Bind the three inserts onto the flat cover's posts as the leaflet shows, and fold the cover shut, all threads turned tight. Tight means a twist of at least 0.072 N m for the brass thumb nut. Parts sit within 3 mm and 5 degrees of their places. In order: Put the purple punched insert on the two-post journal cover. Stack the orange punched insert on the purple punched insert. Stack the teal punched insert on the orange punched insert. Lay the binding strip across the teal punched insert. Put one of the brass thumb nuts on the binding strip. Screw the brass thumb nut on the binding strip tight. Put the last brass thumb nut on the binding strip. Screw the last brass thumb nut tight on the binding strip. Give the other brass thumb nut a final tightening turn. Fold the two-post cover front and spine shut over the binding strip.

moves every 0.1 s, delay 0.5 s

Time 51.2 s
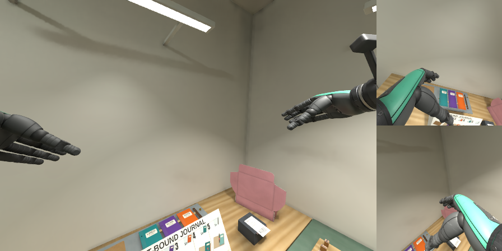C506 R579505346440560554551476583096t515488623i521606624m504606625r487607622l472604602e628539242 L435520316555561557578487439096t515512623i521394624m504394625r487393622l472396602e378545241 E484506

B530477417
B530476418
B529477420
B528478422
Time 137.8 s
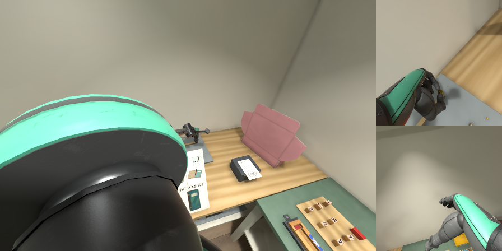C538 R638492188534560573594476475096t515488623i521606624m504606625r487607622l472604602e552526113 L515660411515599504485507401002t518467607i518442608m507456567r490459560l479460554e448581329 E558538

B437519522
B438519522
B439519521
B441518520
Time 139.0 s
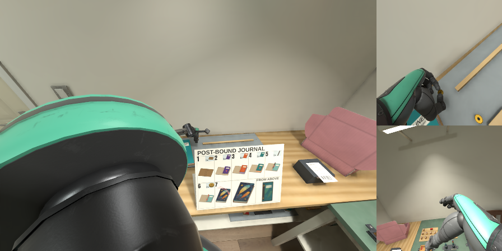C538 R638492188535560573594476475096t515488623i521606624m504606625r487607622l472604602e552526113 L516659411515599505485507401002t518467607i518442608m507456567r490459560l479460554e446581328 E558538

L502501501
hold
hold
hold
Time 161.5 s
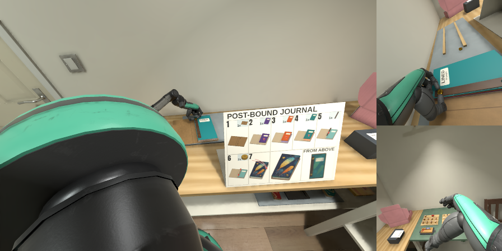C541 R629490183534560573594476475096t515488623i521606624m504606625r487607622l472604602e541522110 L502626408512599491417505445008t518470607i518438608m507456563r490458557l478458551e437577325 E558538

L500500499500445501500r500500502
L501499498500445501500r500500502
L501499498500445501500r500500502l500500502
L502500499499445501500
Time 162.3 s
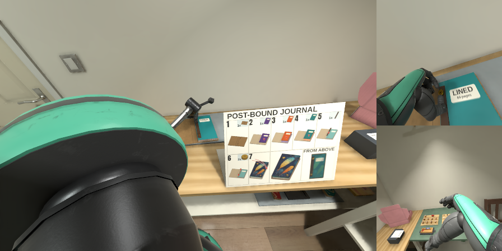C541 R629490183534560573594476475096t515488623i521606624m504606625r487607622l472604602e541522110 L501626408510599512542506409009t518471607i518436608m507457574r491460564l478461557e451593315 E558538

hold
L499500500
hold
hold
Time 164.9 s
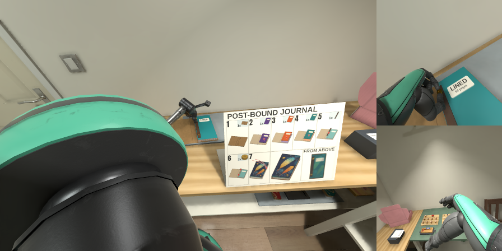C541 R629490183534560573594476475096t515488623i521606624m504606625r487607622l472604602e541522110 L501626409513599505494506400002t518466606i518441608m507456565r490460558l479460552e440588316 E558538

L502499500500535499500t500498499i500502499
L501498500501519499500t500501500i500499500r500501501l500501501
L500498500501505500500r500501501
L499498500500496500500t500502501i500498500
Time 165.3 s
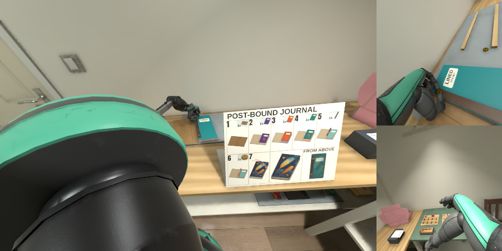C541 R629490183534560573594476475096t515488623i521606624m504606625r487607622l472604602e541522110 L502626409513599494429505429003t518466606i518441608m507456563r490459557l478459552e435576324 E558538

L499500499499479500500t500503501i500497500e482511484
L499500500499461500500t500504500i499496500e472519471
L498500499500452500500t500502499i499496500m500501504r500501502l501501502e476525465
L498498499501451500500m500502507r500501506l501501504
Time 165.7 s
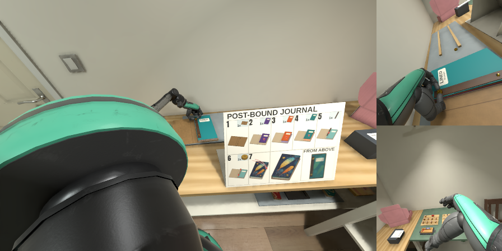C541 R629490183534560573594476475096t515488623i521606624m504606625r487607622l472604602e541522110 L502626408510599489404507473004t518467606i518441608m507456563r490459556l478459551e445572333 E558538

L498499499500451500500i500499500m500502507l500501503e498522475
L499499499500450500500m500500506l500500502
L500500500501448500500m499499505r500500502l500501504
L501500500501446501500r500500502
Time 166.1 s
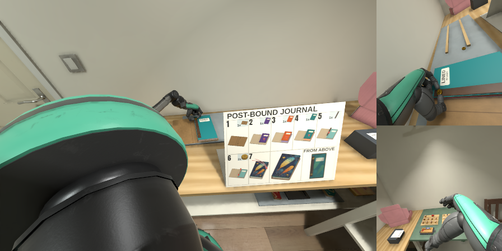C541 R629490183534560573594476475096t515488623i521606624m504606625r487607622l472604602e541522110 L502626408513599492421506439009t518470607i518437608m507456563r490459557l478459552e437578323 E558538

L501499499500445501500l501501503
L501499498500445501500r500500502
L502500498500445501500
L502500499500445501500
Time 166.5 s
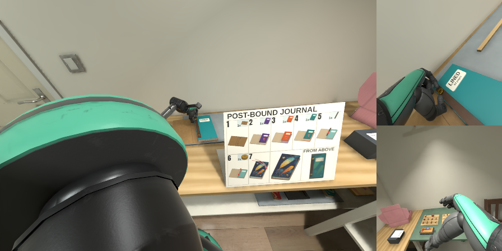C541 R629490183534560573594476475096t515488623i521606624m504606625r487607622l472604602e541522110 L501626408515599503481506402009t518471606i518435608m507457571r491460563l478460555e440589315 E558538

L502500499499452501500
L502500499499469501500
L501501500499485501500t500500501
hold
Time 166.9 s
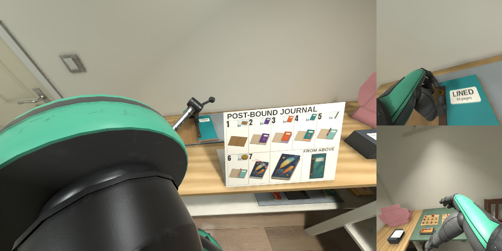C541 R629490183534560573594476475096t515488623i521606624m504606625r487607622l472604602e541522110 L500626408508599513557506418009t518471606i518435608m506457574r491460565l479462559e461595316 E558538

L500500500500499501500
hold
hold
Li500505500
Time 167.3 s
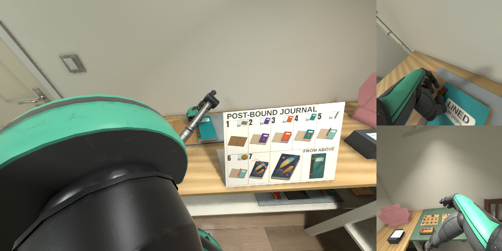C541 R629490183534560573594476475096t515488623i521606624m504606625r487607622l472604602e541522110 L501626408499599516592507463009t517471606i518435608m506457574r491460565l479462559e478592321 E558538

hold
Li500505500
Li501505500
L500500500500501500500t500498499i500502499l500499500
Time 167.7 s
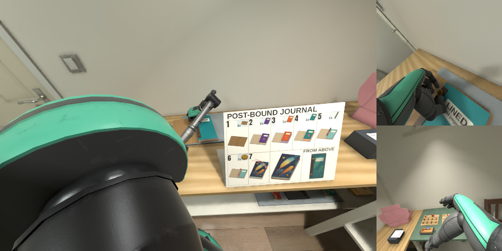C541 R629490183534560573594476475096t515488623i521606624m504606625r487607622l472604602e541522110 L501626408498599516593507465010t517471607i518435608m506457574r491460565l479462559e478591321 E558538

L500500500500502500500t501495498i501503498m500500498r499499498l500499498
L500500500500505500500t501493497i501504497m501500497r500500497e491501500
L499500500500511500500l501500497
L498500501500527500500t500494498i500505498m500500497r500500497l501500498
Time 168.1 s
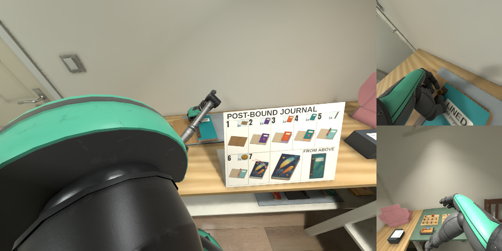C541 R629490183534560573594476475096t515488623i521606624m504606625r487607622l472604602e541522110 L501626408498599516593507465007t517471607i518440608m506457574r491460565l479462559e478591321 E558538

L498500502500544500500t500494498i501505498m500500497r500500497l501500498
L498499502500553499500m500500497l500500498
L498499502500554499500m500500497r500500497l500500498e441497487
L499499502501554500500m500500497l500500498
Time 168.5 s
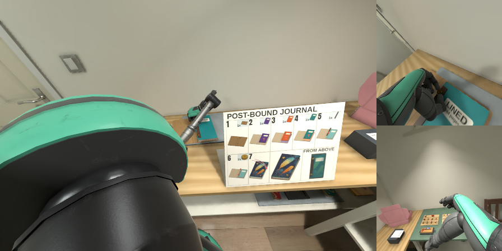C541 R629490183534560573594476475096t515488623i521606624m504606625r487607622l472604602e541522110 L501626408499599516591507459003t518468606i519442607m506457571r490460563l479461557e475592321 E558538

L500499501501555500500
L501500501500555499500i500506497m500500497r500499498l500499498
L501500501500554499500
L501499501501551499500
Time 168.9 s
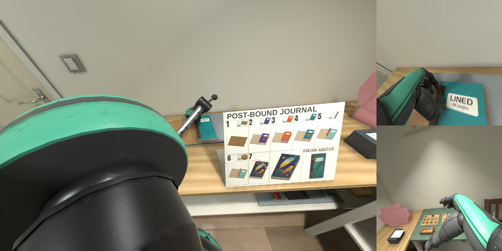C541 R629490183534560573594476475096t515488623i521606624m504606625r487607622l472604602e541522110 L501626409507599513558507419002t518467606i519442607m506457568r490460561l479461555e459595316 E558538

L501499501501549499500m500499499r499499499l500499499
L501499502500549499500
L502499502500550499500t500496498
L501498501501540498500t500498499i500503499
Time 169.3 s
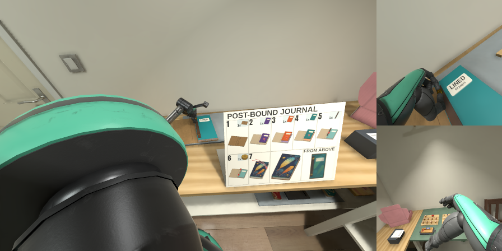C541 R629490183534560573594476475096t515488623i521606624m504606625r487607622l472604602e541522110 L501626408513599503482506402002t518466606i519441607m507457565r491460558l479460553e439588315 E558538

L501498500501523498500t499500500i500499500m500501500r501500500l500501500
L500498500t500501500
L500498500500498500500t500502500i500498500
L499499500499482500500t500503500i500498500e487510486
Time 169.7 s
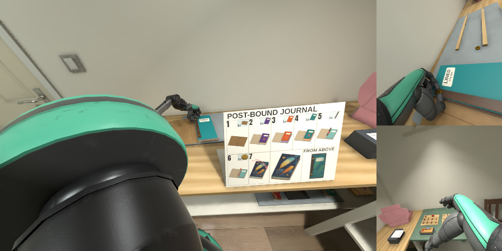C541 R629490183534560573594476475096t515488623i521606624m504606625r487607622l472604602e541522110 L502627408511599491416505446003t518466606i518442607m506456563r490459557l478459551e441575329 E558538

L499500499499464501500t500504500i499496500e474518473
L498500499499453500500t500502500m500500502r500501501l501500501e473521467
L498499499500451500500m500500506r499500503l501502502
L499498499501452500500i500499500r499501504l501501505e493519475
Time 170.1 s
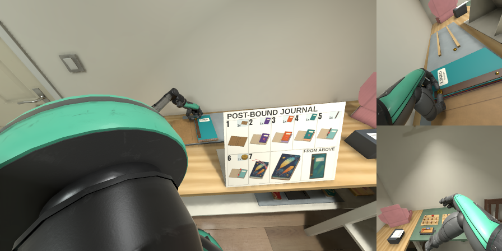C541 R629490183534560573594476475096t515488623i521606624m504606625r487607622l472604602e541522110 L502626408510599489404507473004t518467606i518440608m506456563r491459557l478460551e445573332 E558538

L500499499501451500500i500499500m500500506r499501507l500501504
L500500499500449500500m500500506l500500503
L500500499500447500500r500500504l500500502
L501500499500445501500l500500502
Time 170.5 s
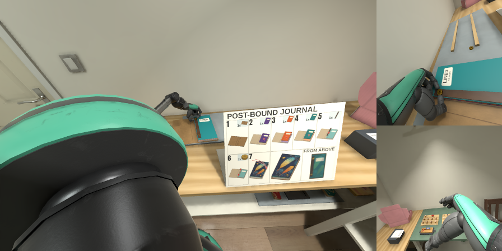C541 R629490183534560573594476475096t515488623i521606624m504606625r487607622l472604602e541522110 L502626408514599494431505428009t518471606i518437608m506457564r491459557l479460552e436580321 E558538

L501500499500445501500r500500502
L502500498500445501500r500500501l500500502
L502500498499445501500
L503500499499450502500
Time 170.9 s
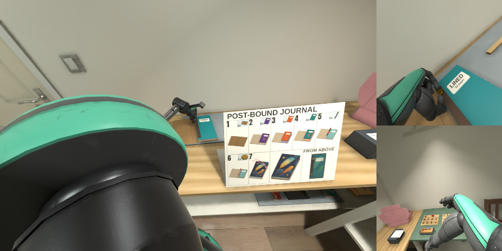C541 R629490183534560573594476475096t515488623i521606624m504606625r487607622l472604602e541522110 L501626409515599505497506400009t518471606i518436608m507457572r490460564l479461556e443591314 E558538

L502501499499466502500
L501501499499482501500
L500501499
hold
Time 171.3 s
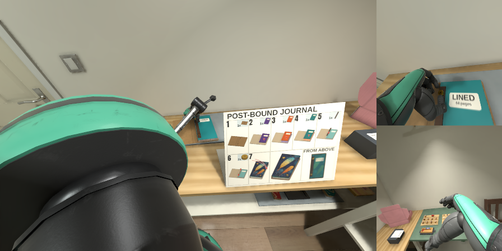C541 R629490183534560573594476475096t515488623i521606624m504606625r487607622l472604602e541522110 L501626408508599514562506422009t518471606i518435608m507457574r490460566l478461558e460595316 E558538

hold
hold
Li500503500
Li501505500
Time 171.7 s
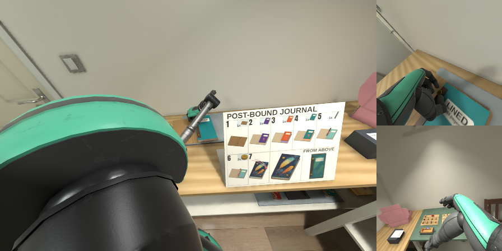C541 R629490183534560573594476475096t515488623i521606624m504606625r487607622l472604602e541522110 L501626408499599516593507463009t518471606i518435608m507457574r490460566l478461559e477592321 E558538

hold
Li501505500
Lt500499500i500501500
L500500500500502500500t500496499i500502499m500500499r500500499l501500499
L500500500500505500500t500494498i500503498m500500497r500500497l501500497e492501500
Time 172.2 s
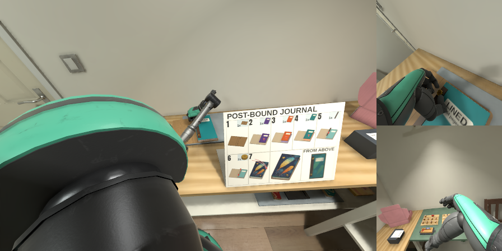C541 R629490183534560573594476475096t515488623i521606624m504606625r487607622l472604602e541522110 L501626408499599516593507464009t518471606i518436608m507457574r490460566l478461559e478592321 E558538

L499500500500511500500t500494497i500504497
L498500501500527500500t501493498i501505498m500500497r500500497
L498500502500544500500t500494498i501505498m500500497r500500497l501499498
L498499502500553500500m500500497l501499498
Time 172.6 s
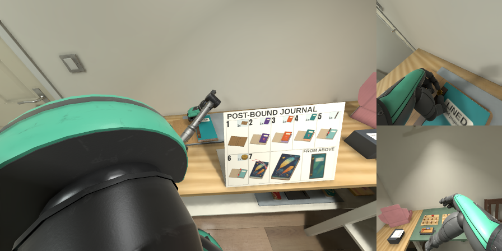C541 R629490183534560573594476475096t515488623i521606624m504606625r487607622l472604602e541522110 L501626408499599516593507464006t518470606i519441608m507457574r490460566l478461559e478592321 E558538

R499499500 L498499502500554500500m500500497r500500497l501499498e440496488
L499500502501554499500m500500497r500500497l500500498
L500500502501555499500m500500497l500500498
L501500501500555499500
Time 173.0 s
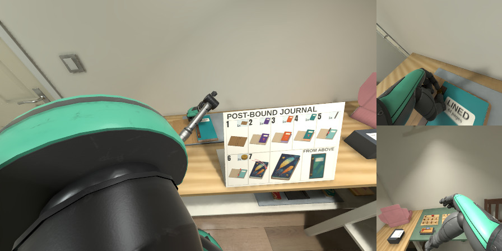C541 R629490183534560573594476475096t515488623i521606624m504606625r487607622l472604602e541522110 L501626408503599515579507439003t518467606i519442607m507457570r490460563l479461556e465595317 E558538

L501499501500554499500i501506497m500499497r500499498l500499498
L501499502500551499500
L501499502501548499500
L501499502501548499500m500499499r500499499l500499499
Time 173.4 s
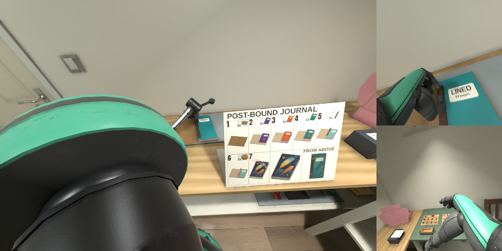C541 R629490183534560573594476475096t515488623i521606624m504606625r487607622l472604602e541522110 L501626409511599509522506403002t518467606i519442607m507457567r490460560l479460554e448593314 E558538

L502499501500550499500
L502498501500541498500t500498499i500503499
L501498501500523498500t500501500i500500501m500501500r500501501l500501501
L500498500i500499500
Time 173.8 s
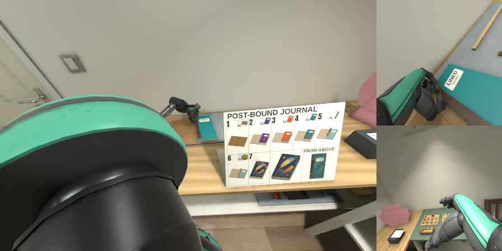C541 R629490183534560573594476475096t515488623i521606624m504606625r487607622l472604602e541522110 L502627408513599496440505420003t517466606i518441607m507456563r490459557l479459551e435578322 E558538

L500498499500498500500t500502500i500498499
L499499500500483500500t500502500i500498499e486511485
L499500500500464500500t500504500i500497500e474519472
L497500499500453500500t500502500i499496500m500501505r500500502l500500502e472521466
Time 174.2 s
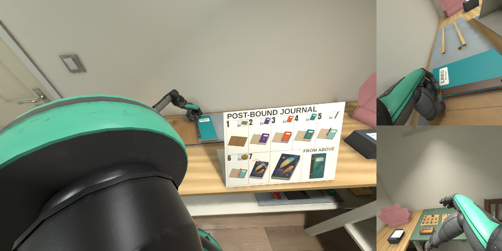C541 R629490183534560573594476475096t515488623i521606624m504606625r487607622l472604602e541522110 L502626408510599488405506470003t518467606i518441607m507455563r490459557l478458551e446573332 E558538

L498498498500451500500i499497500m500501508r500499505l500501503
L499499498500451500500m500500509e493519476
L500500499500451500500m500500506r500501503l501501505
L500500500500449500500m500499504r500501503
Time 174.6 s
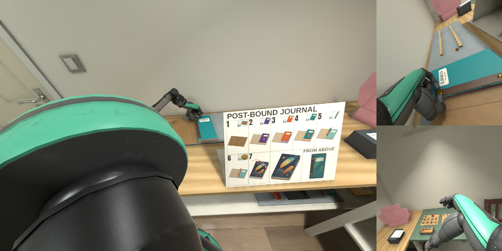C541 R629490183534560573594476475096t515488623i521606624m504606625r487607622l472604602e541522110 L502626409511599489407506463005t518468606i518440607m507456563r491460558l478460552e444574331 E558538

L501499500501447501500r499500502l501500504
L501499499501445501500r500500502l500500502
L501500498500445501500r500500502
L501500498499445501500
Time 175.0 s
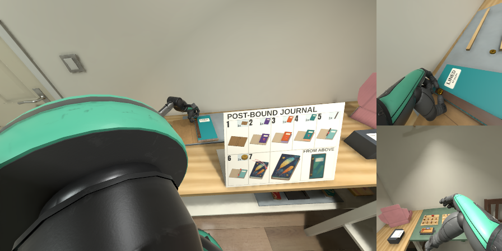C541 R629490183534560573594476475096t515488623i521606624m504606625r487607622l472604602e541522110 L501626408515599499460506408009t518470606i518436607m507457571r491459562l478460555e437585316 E558538

L502500499499445501500
L503500499499449502500
L503500499499465502500
L502501499499482501500
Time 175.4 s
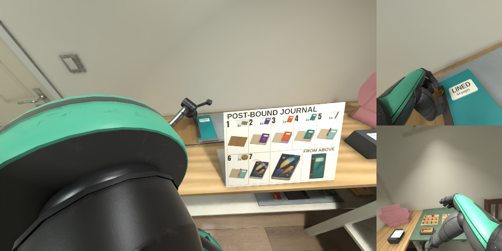C541 R629490183534560573594476475096t515488623i521606624m504606625r487607622l472604602e541522110 L501626409512599510527506404009t518470606i518436607m507456574r490460565l479461559e448593314 E558538

hold
hold
hold
L500500500
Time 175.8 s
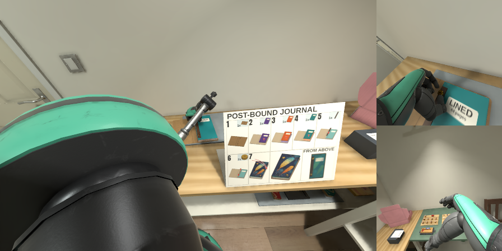C541 R629490183534560573594476475096t515488623i521606624m504606625r487607622l472604602e541522110 L500626408502599516587506451010t517470606i518436607m507456574r490460566l479461559e473593319 E558538

Li500503500
Li500504500
L499500500i501504500
Li501505500
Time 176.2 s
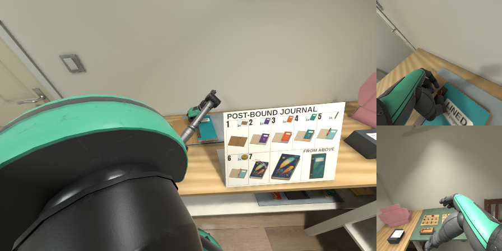C541 R629490183534560573594476475096t515488623i521606624m504606625r487607622l472604602e541522110 L501626408499599515593507465009t518470606i518436607m507456574r490460566l479461559e478591321 E558538

Li501504500
L500500500501501500500t500499500i499500500
L500500500501502500500t500496499i500501499m500500499r500499498l500500499
L499500500500505500500t500494498i500503498m500500497r500500497l501500497
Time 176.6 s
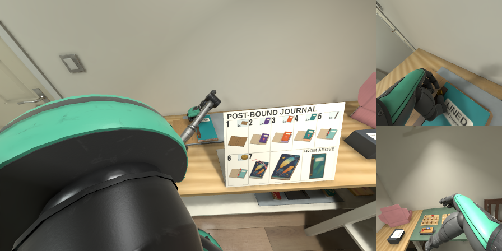C541 R629490183534560573594476475096t515488623i521606624m504606625r487607622l472604602e541522110 L501626408499599515593507465008t518470606i518439607m507456574r490460566l479461559e478591321 E558538

L499500500500512500500t501494498i501504498
L499500501500529500500t501494498i501505498m500500497r500500497e464509491
L498500502500545500500m500500497r500500497l501500498
L498500502500553500500t500494498m500500497l500500498
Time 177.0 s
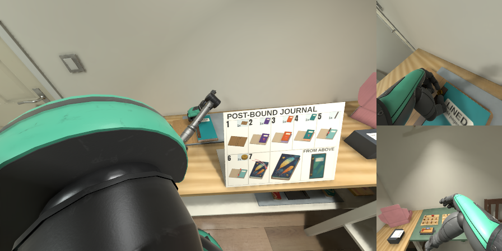C541 R629490183534560573594476475096t515488623i521606624m504606625r487607622l472604602e541522110 L501626408499599516593507464006t518470606i518441607m507456574r490460566l479461559e478591321 E558538

L499500502500554500500i501506498m500500497r500500497l500500498
L500500502501554500500m500500497l500500498e446487493
L501500502501555499500i501506497m500500497r499500497l500499498
L501500501500555499500
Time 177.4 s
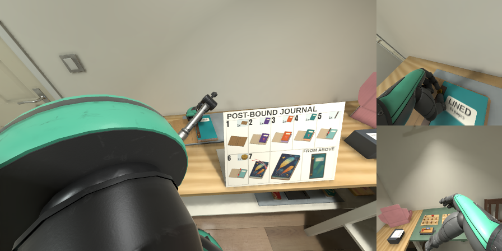C541 R629490183534560573594476475096t515488623i521606624m504606625r487607622l472604602e541522110 L501626408504599514572507430003t518467606i519442607m507456570r491460562l479461556e464594317 E558538

L501500501500553499500m500500497r499499498l500499498
L501500501500550499500
L501500502500548499500e502479523
L502500502500549499500m500499499r500498499l500499499
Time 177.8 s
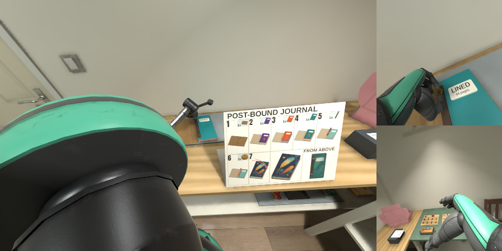C541 R629490183534560573594476475096t515488623i521606624m504606625r487607622l472604602e541522110 L501626409513599506500507400003t518466606i518442608m507456566r491460559l479461554e442590315 E558538

L502500501500550499500t500496498r500499499
L502499501500538499500t500498499i500503499
L501499500501521499500t500501500i500499500m500501501r500501501l500501501
L500498500501506499500r500501501
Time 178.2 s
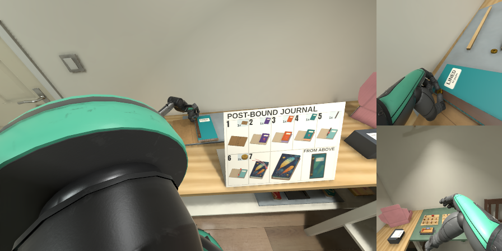C541 R629490183534560573594476475096t515488623i521606624m504606625r487607622l472604602e541522110 L502626408514599496439505421003t518466606i518441608m507456563r490459557l478460552e434580320 E558538

L499498499500497499500t500502500i500498500
L499499500499481500500t500503500i500498500e485510485
L499501500499462501500t500503500i499495500m500500502r500500502l501500501e474518472
L498500499500452501500m500500506r500501504l501501504e473520467
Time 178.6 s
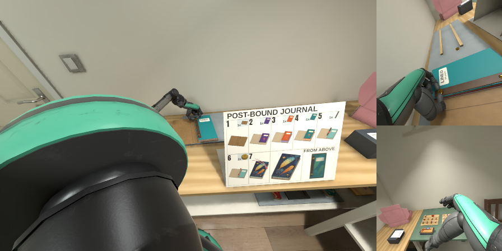C541 R629489183534560573594476475096t515488623i521606624m504606625r487607622l472604602e541522110 L502626408510599488404506472003t518467606i518442608m507455563r490459556l478459551e446573332 E558538

L498498498501451500500m500501507l501501503
L499498499501452499500m499500506r500500506e494519476
L499500499500451500500m499500505r500499504l500500502
L500500500500448500500
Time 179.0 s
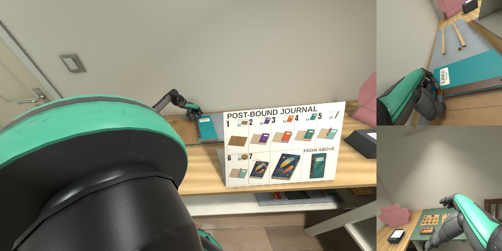C541 R629490183534560573594476475096t515488623i521606624m504606625r487607622l472604602e541522110 L502626408512599491415505447007t518470606i518438608m507456564r490459558l478460552e440577327 E558538

L500499500501446500500r500500502
L501499499501445501500l500500502
L501500498500445501500m500500501
L501500498500445501500
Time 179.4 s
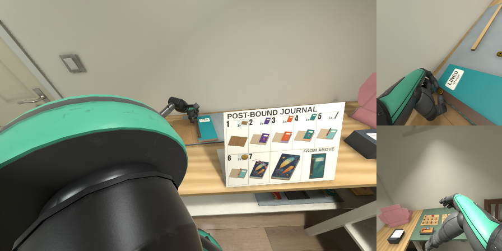C541 R629490183534560573594476475096t515488623i521606624m504606625r487607622l472604602e541522110 L501626408515599500462506408009t518471606i518435608m506457571r490460563l479461555e436583318 E558538

L502500499499445501500l501500501
L502499499499451502500l501500501
L502500499499467502500
L501501500500483501500
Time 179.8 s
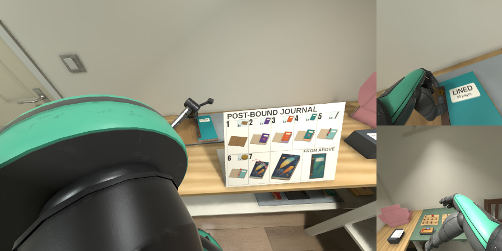C541 R629490183534560573594476475096t515488623i521606624m504606625r487607622l472604602e541522110 L501626408511599511538506408010t518471606i517435608m506457573r490460565l478461558e449593314 E558538

hold
hold
hold
Lt500500501
